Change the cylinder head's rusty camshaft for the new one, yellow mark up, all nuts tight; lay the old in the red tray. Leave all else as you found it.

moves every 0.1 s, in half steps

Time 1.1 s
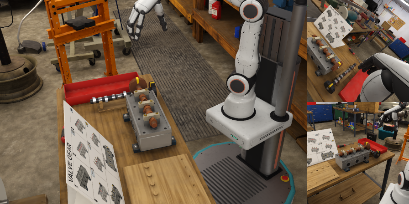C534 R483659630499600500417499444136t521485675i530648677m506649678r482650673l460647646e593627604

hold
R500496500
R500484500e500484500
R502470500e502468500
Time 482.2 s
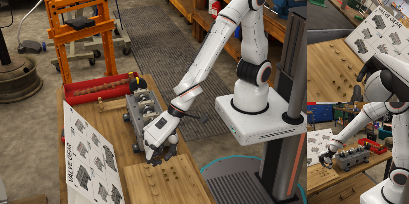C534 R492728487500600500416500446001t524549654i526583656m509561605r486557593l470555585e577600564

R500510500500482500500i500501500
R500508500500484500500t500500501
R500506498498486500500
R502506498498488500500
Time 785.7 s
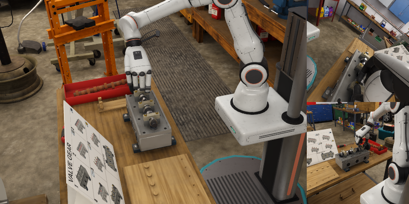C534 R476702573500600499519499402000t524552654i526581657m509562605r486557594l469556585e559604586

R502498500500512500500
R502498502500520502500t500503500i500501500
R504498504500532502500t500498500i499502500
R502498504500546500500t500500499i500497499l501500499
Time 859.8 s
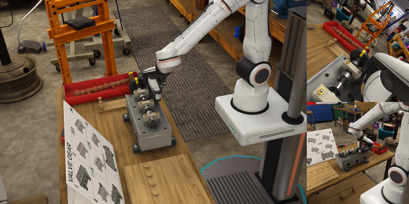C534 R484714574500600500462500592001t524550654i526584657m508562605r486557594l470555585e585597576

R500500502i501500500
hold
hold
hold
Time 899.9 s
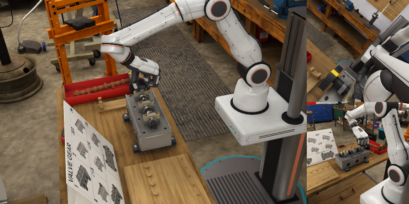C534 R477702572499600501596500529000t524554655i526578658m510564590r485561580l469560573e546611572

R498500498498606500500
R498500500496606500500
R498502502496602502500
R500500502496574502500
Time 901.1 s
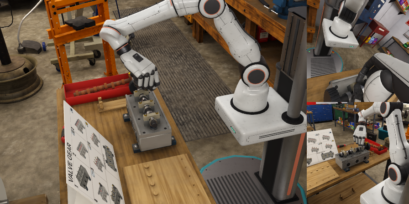C534 R476702572500600499588500452000t525553655i526578658m510564590r485561580l469560573e544611581

R504498500500406500500t500497500i500503500
R504498498502398500500t500496500i499505500m500499502r500499501l500499501
R504498500504396500500t500498499i499504499m500499507r500499502l501497504
R504498500504396500500m499499508r500497509l502496506
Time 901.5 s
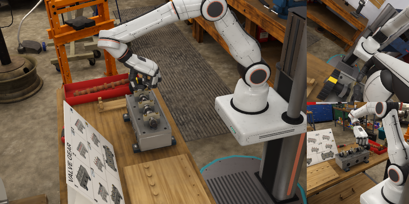C534 R477702572499600498597502524002t524549655i525583657m510563592r486560581l469558574e546611573

R504498502504394498500m499500509r500497507l501499506
R504498502504396500500m499502505r500499503l500499504
R504498502502396500500m500500503r500498504l500500502
R504496504502396500500m500500503r500500503l500500502
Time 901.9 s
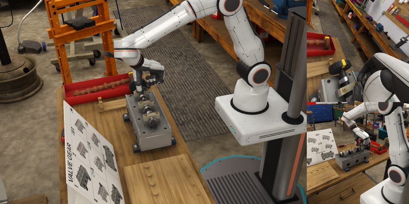C534 R478702572500600498550501587003t524550654i525584657m509564600r486557588l469556580e559604569

R502496504502398502500m500500503l501500502
R502496504502398502500m500500503r500500503l501500502
R502496504502400502500r500500503l501500502
R502494504500404502500m500499502l500500502
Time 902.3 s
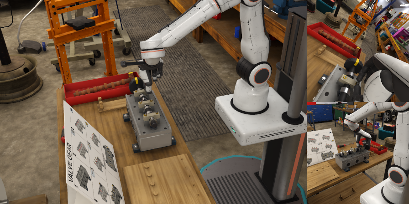C534 R478702573501600500476501597002t524550654i525584657m509563603r486557592l470556583e580598574

R500494504498410504500m500499502l500500502
R498494504498414504500
R498494504500420504500
R498496504500430504500
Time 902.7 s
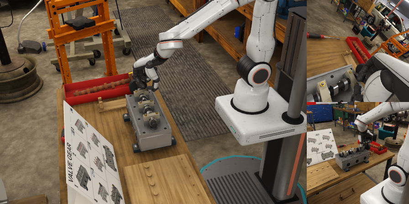C534 R477702574501600500421501561002t525550654i525584657m509562605r486557594l469556584e598597580

R500496502498438502500
R500496502498446502500
R498496502498454504500
R498498502498460504500
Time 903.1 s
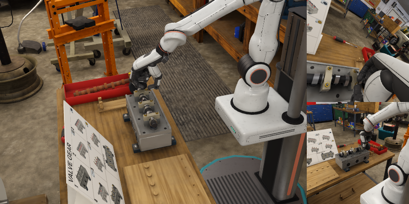C534 R477702574501600500403501523002t525550654i525584657m509562605r486557594l469556584e604598580

R500498502498464502500
R500498502498466502500
R498498502498468502500
R498498502500466502500
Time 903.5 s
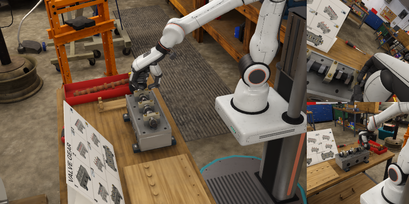C534 R477702574500600500400500497002t525550654i525584657m509562605r486557594l469556584e604598579

R498498500498466500500
R500498500498464500500
R498498502498462500500
R498498502498458500500
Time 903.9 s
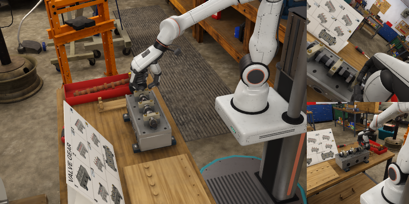C534 R476702574500600501405500470002t525550654i525584657m509562605r486557594l469556584e600597578

R498498500498452500500
R498498500498448500500
R500500500498440500500
R500500500498430500500
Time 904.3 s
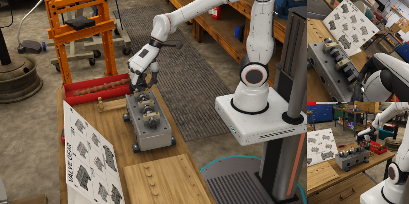C534 R476702574499600501424500435002t525550654i525584657m509562605r486557594l469556584e591597579

R498500500498422498500
R498500500498414498500
R500502500498406496500
R500502498500402496500
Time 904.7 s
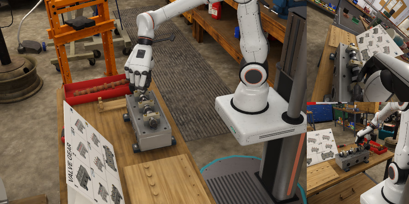C534 R476701573498600500480500402002t525550654i525584657m509562605r486557594l469556584e572599584

R500502498500412496500
R500502498500450496500
hold
R502498502500500496500
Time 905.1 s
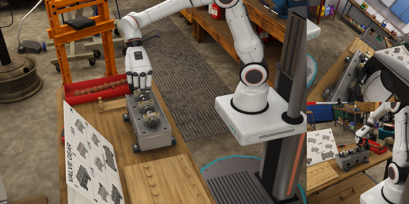C534 R476702573498600500521500402002t525550654i525584657m509562605r486557594l469556584e560603585

hold
hold
R502500500500502500500t500503500i501496500
R502500500500506500500t500504500i501495500
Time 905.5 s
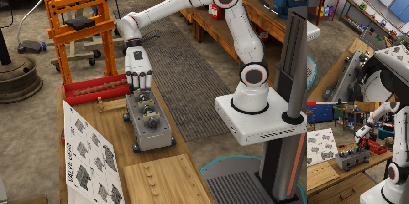C534 R476702573499600500519500402000t525551654i526583657m509562605r486557594l469556584e560604586

R502498500500512500500i501495500
R502498502500520500500t500503501i500495500
R502498502500532500500t500498500i500495500
R502498502500544500500t500498500i500495500
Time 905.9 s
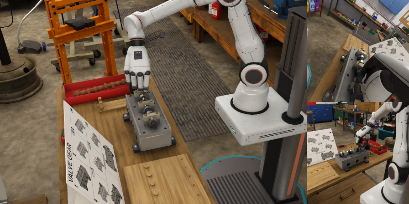C534 R476702573501600500499500400000t524552655i526578658m509562605r486557594l469556584e563602585

R502498502500562502500t501503498i501497498m500500499r500500499l501500499
R502498504500576504500m500500497r500501497l501500498
R504498506500584504500t501506498i501497497m500500497l501500497
R504498504500584502500i500495497m500500496r500501497l500500497
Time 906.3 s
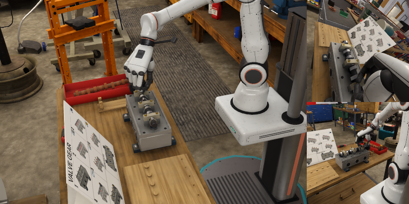C534 R476702574501600499445500417000t525553654i527578657m509562602r486558591l470556582e578598583

R504496502502578502500m500500497r500501497l500500497
R504496500502570504500t500506498i501493497m500500497r500501497
R504496500502560504500m500500498l501501498
R504498500502552504500t501507497m500500498r500500498
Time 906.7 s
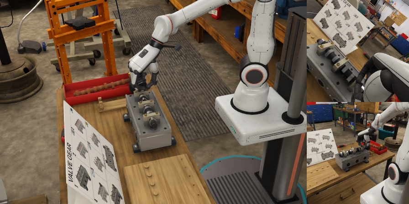C534 R476702574501600499411501454000t524553655i526578657m509562599r486558588l470557579e594597579

R504498500502546502500t501508496i502492495m500500498r500500498l501501498
R504498500502542502500
R504498500502538502500t501509496i502490495m500500498r500501498
R504498498502536502500
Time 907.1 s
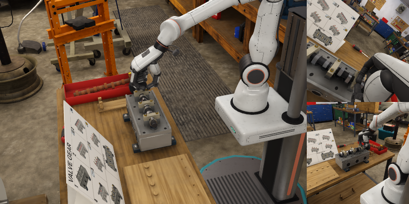C534 R476702574500600499401500484000t525554655i526578657m509562596r486559586l470557577e602597578

R504500498502534500500t501510495i502489494m500501498r500501498l500500499
R504500498502532500500
R504500498502534500500
R504500498500534500500t502511494i502488493m500500498r499500498l500501499
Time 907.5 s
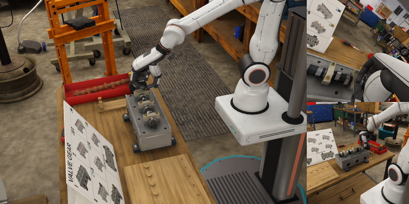C534 R477702574500600499401500511000t524554655i527578658m509563595r486559584l469557577e605598579

R502498498500536500500
R502498498502538500500t502513493i502486492m500500498r499501498l500501498
R502498498502544500500
R502498496502550500500
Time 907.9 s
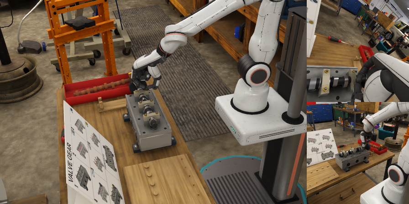C534 R477702575500600498409500541000t525554655i527578658m509563593r485560582l469558575e604597580

R504498496502562498500t501514492i502485491m500500498r500501498l501500499
R504500496502574498500
R504500494502582498500t502515492i502483490m500501498l501501499
R502500492502584498500
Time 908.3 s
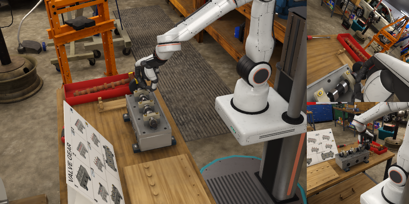C534 R478702574499600499446501584000t524554655i526578658m509563591r486561581l469559574e593597579

R502502494502584498500
R502502494502584498500t503516491m500500499r500501498l500500499
R502502494500584496500
R502502494500586496500
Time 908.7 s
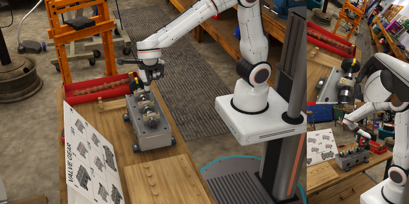C534 R478702573499600499508501600000t525554655i526578658m509564590r486561580l469559573e574599572

R500502496500586498500
R500502496500584498500
R500502496498584498500
R500502496498584498500
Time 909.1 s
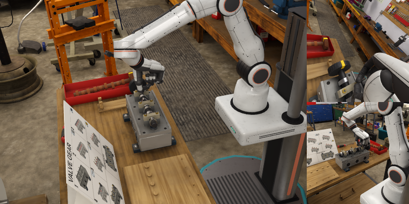C534 R478702573499600500567501575000t525554655i526578658m509564590r486561579l469559572e557605569

R498502498498584498500
R498502498498584498500
R498500498498584500500
R498500498498586500500
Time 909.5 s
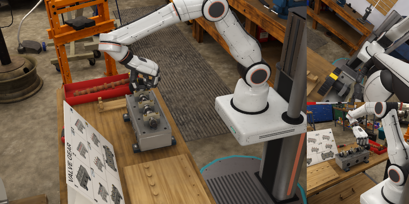C534 R477702572500600501598500520000t524554655i526578658m509564590r486561579l469559572e545611572

R498500498498584500500
R498500500498584500500
R498502500498586502500
R500502502498586502500
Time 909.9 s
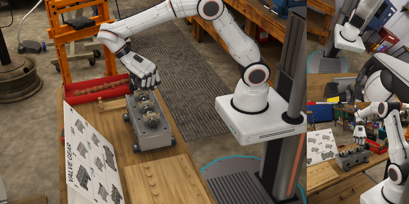C534 R476702572500600501590500456000t523554655i526578658m509564590r486561579l469559572e543612579

R500502502496560502500
R502502502496524502500
hold
hold
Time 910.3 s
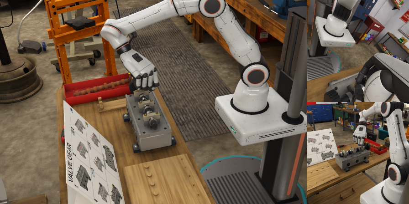C534 R476702572500600500580500439000t522554655i526578658m509564590r486561579l469559572e545611582

R504500502t503511495i502489494
Rt501503499i501497499
R504498502t500499500i500501500
R502496502t500498500i500502500
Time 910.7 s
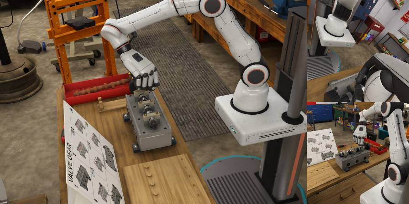C534 R476702572500600500580500440000t522553655i526578658m509564590r486561579l469559572e546610582

R502486502t500497500i499503500
R502476500500496500500t500496500i499505500m500500502r500499501l500499501
R502464500500482500500t501497499i499505499m500499508r500496504l501497504
R500458500500462500500t502499499i500503499m500497510r500498504l501498504
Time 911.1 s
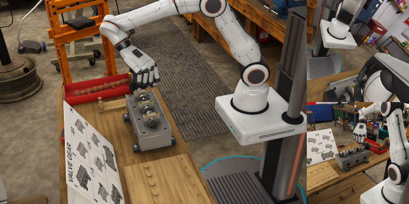C534 R476696572500600499585500448002t523549655i525584657m509563594r486559582l469557575e546610581

R500472498500438500500r500498509l501498508
R498490496502420500500m499498506l501499506
R496500496502408498500m499500503r500499504l501499504
R498502498502398498500m500500503r500500503l501500502
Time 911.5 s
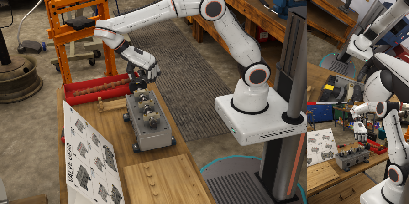C534 R475694572499600498600501507001t524549654i526584657m509560602r486558589l469556581e544611575

R498502498504394500500m500501503r500500503l501500503
R498498500504392500500
R496498500504392500500m500501502r500500503
R496498502504394500500m500501502r500499502l500500501
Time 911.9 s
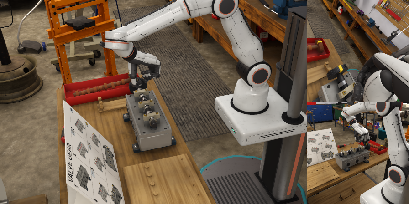C534 R474694572500600498563501578001t524550654i526584657m509561604r486558593l470556584e553607569

R496498502502394500500
R494498502502394500500
R494498500502400502500
R494498500500402502500
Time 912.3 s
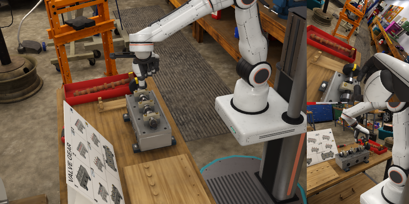C534 R473695572501600499490501599002t524550654i526584657m509562606r486557594l470555585e571600571

R496496502500406504500
R496496502500410504500
R494498500500412504500
R494498500498414502500
